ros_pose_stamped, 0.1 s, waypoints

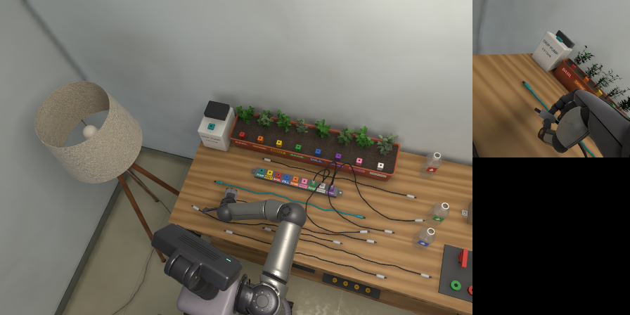R 439 144 886, 3 18 -98, 99 13 5, 2, tips 15 28 90, 15 48 91, 5 36 56, -8 34 51. Base. Camera -33 -305 2460, 38 27 -89, 33 -93 -15
pose: {position: {x: 0.4388, y: 0.1436, z: 0.8858}, orientation: {x: -0.656, y: -0.749, z: -0.075, w: 0.048}}
gripper: {position: 0.0020}
thumb: {thumb_x: 0.0149, thumb_y: 0.0276, thumb_z: 0.0903}
index: {index_x: 0.0154, index_y: 0.0481, index_z: 0.0913}
middle: {middle_x: 0.0053, middle_y: 0.0363, middle_z: 0.0555}
ring: {ring_x: -0.0083, ring_y: 0.0339, ring_z: 0.0506}
base: {forward: 0.0000, left: 0.0000, turn_left: 0.000}

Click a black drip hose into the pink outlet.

pose: {position: {x: 0.4617, y: 0.1138, z: 0.9377}, orientation: {x: -0.635, y: -0.767, z: 0.030, w: -0.087}}
gripper: {position: 0.0000}
thumb: {thumb_x: 0.0157, thumb_y: 0.0337, thumb_z: 0.0877}
index: {index_x: 0.0168, index_y: 0.0413, index_z: 0.0881}
middle: {middle_x: 0.0053, middle_y: 0.0368, middle_z: 0.0535}
ring: {ring_x: -0.0083, ring_y: 0.0344, ring_z: 0.0483}
base: {forward: 0.0003, left: 0.0005, turn_left: 0.000}
